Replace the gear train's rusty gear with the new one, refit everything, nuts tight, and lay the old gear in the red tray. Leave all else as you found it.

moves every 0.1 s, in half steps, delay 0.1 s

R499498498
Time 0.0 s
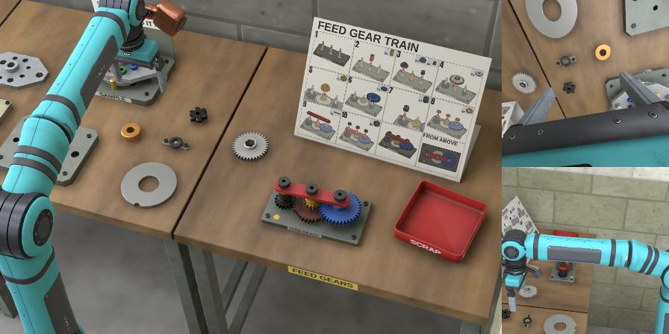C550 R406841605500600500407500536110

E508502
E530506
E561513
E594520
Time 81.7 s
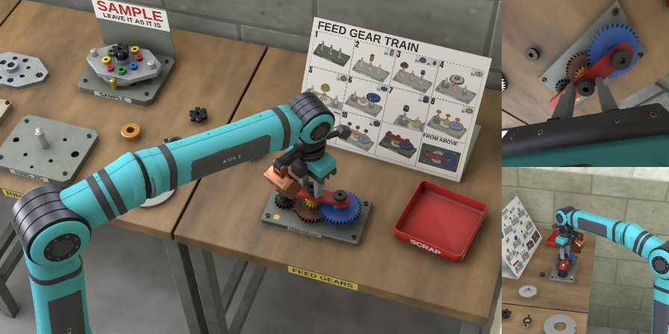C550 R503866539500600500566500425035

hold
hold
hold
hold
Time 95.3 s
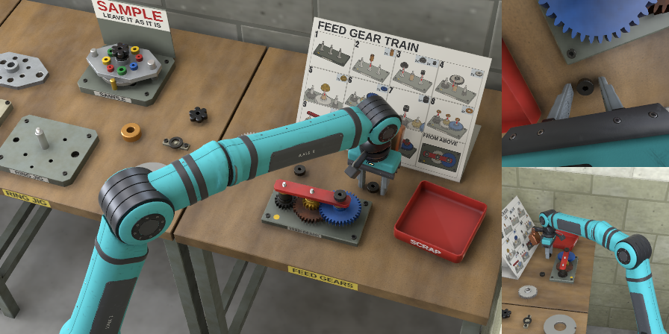C550 R539886553500600500415500552044

R499430498502628499500
R497416497500634500500
R491406492500634500500
R482406485500634500500
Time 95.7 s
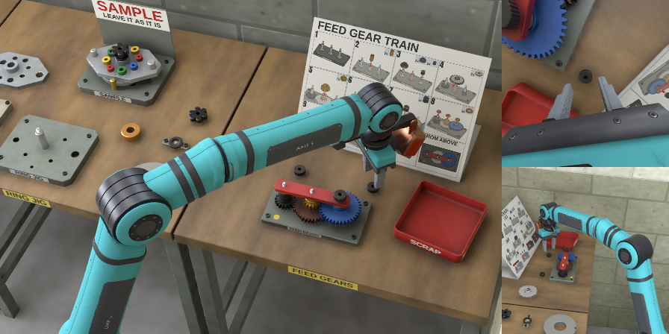C550 R539874553500600500474500597044

R466416470498634500500
R452432456498634500500
R440456443498634500500
R431474435500634500500
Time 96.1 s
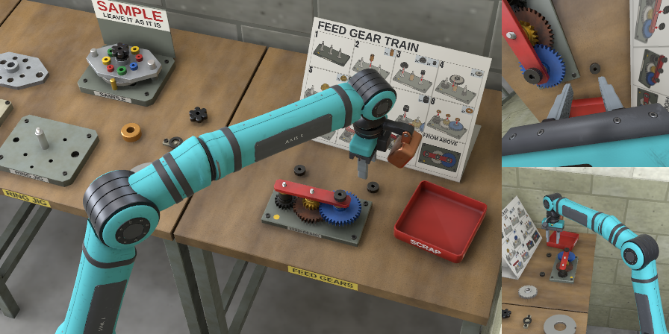C550 R534861547500600500552500585044

R432488436500634500500
R436496439500634500500
R450506451499636502500
R460518462499636502500
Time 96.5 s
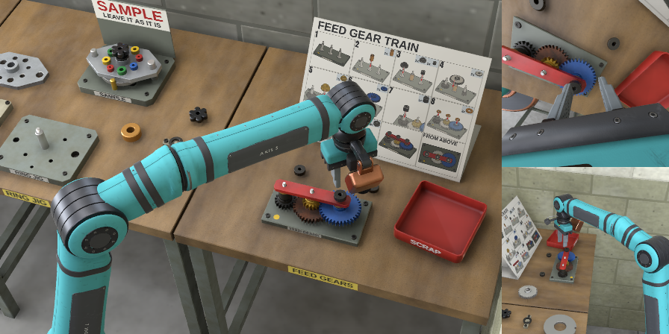C550 R523859537500600500598500521044

R474530477500634502500
R487538489500630500500
R494532495500614500500
R496524497498590501500
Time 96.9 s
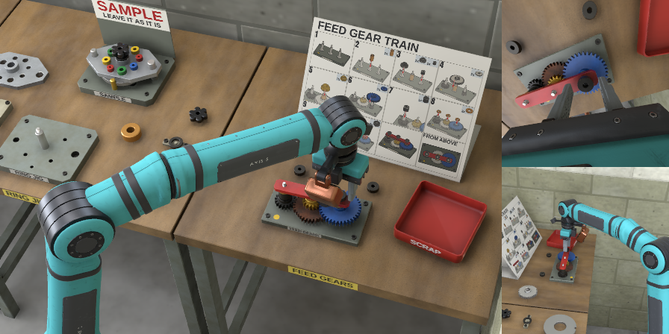C550 R519865533500600500583500444044

R499510498500556500500
R499502499500526500500
hold
hold
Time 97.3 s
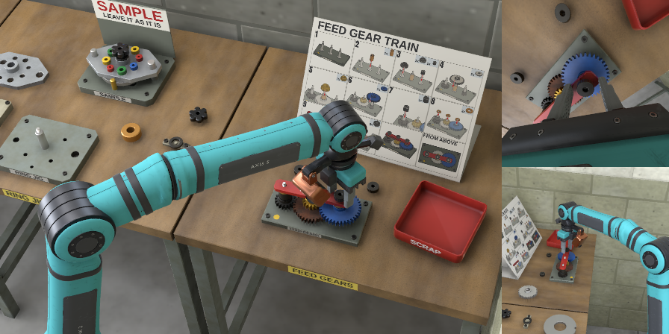C550 R519867533500600500560500420044

hold
R497498500500500500475
hold
hold
hold
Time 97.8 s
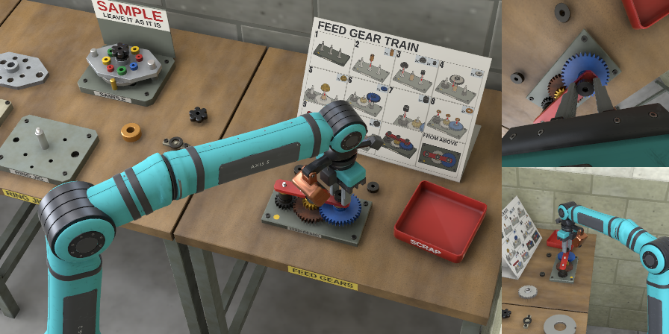C550 R519867533500600500560500420027

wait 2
R498498499500454500490
R498498499500406500500
R498498499500372500500
R497498500500364500500
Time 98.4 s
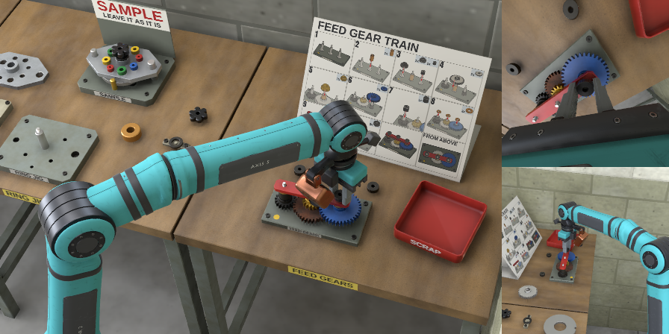C550 R519867533500600500577500436027

R497498499500362500500
R498498499500362500500
R498498498500362500500
R498498500500362500500
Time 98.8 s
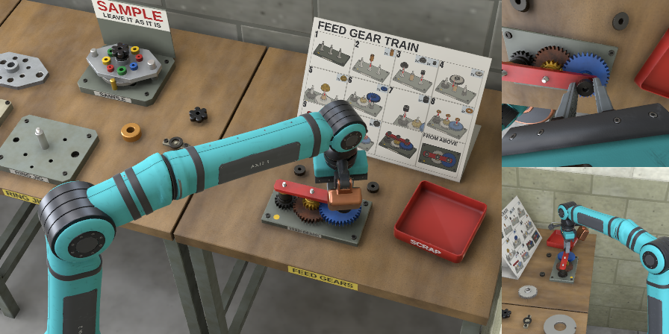C550 R519867533500600500599500513027

R498498499500362500500
R498498499500362500500
R499498499500360500500
R497498499500360500500
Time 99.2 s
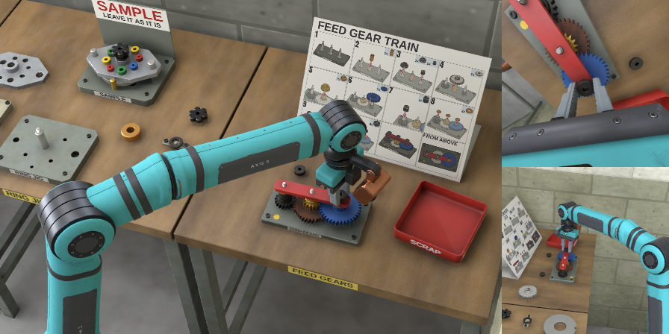C550 R519867533500600500557500582027

R497498499500362500500
R498496500500362500500
R498496500500362500500
R498496500500362500500
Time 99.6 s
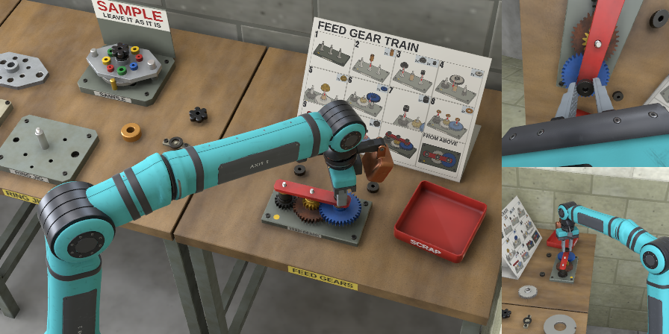C550 R519867533500600500477500597027

R498496499500362500500
R498496499500362500500
R497496500500360500500
R498496501500360500500
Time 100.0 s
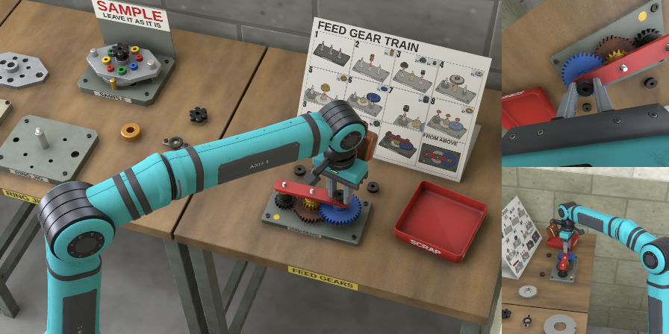C550 R519867533500600500412500548027

R498496501500362500500
R498496500500362500500
R498496500500362500500
R498496499500362500500
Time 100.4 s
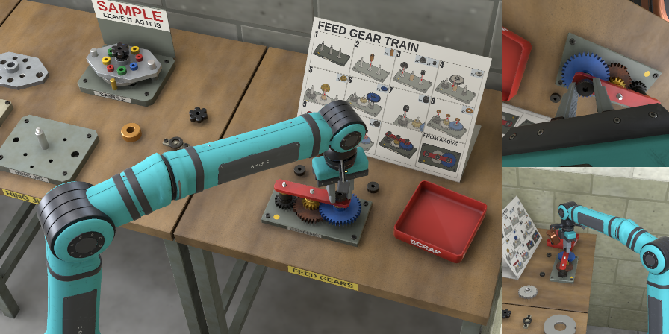C550 R519867533500600500406500467027

R497496501500362500500
R497496500500360500500
R497496499500360500500
R497496499500368500500
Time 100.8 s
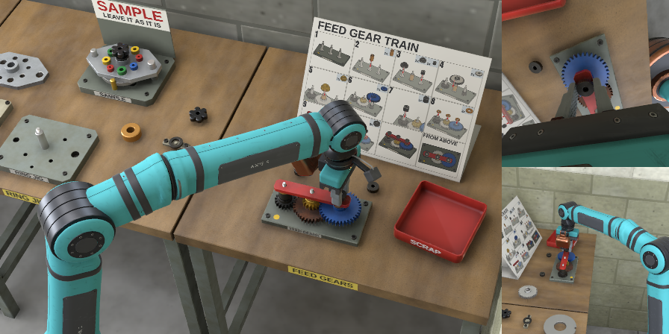C550 R519867533500600500462500408027

R498496500500408500500
hold
R498496500500486500500
hold
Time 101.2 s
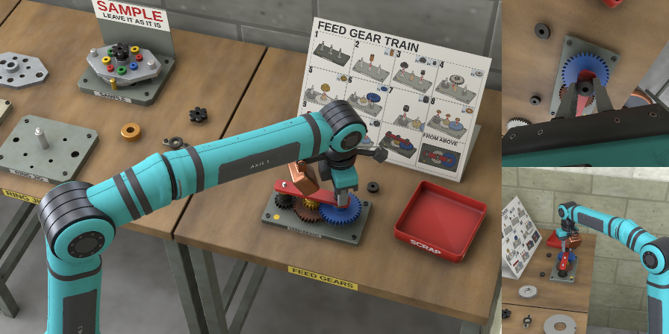C550 R519867533500600500521500402027

hold
R498498500500500500510
R496498499500500500508
hold
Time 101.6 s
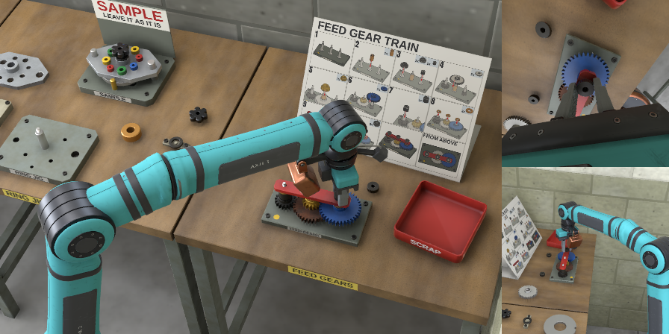C550 R519867533500600500523500403037

hold
R498496500500508500500
R498496500500548500500
R498496500500592500500
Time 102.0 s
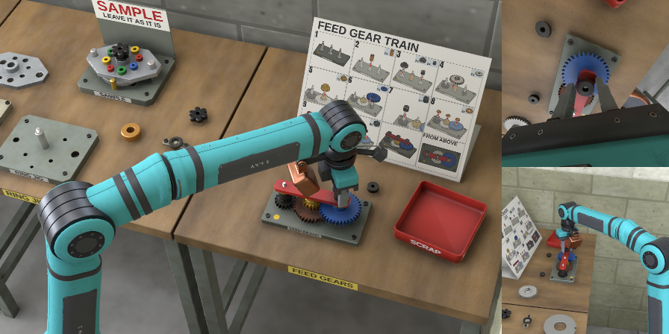C550 R519867533500600500522500402035

R498496498500624500500
R498496498500634500500
R498498498500638500500
R497498499500638500500
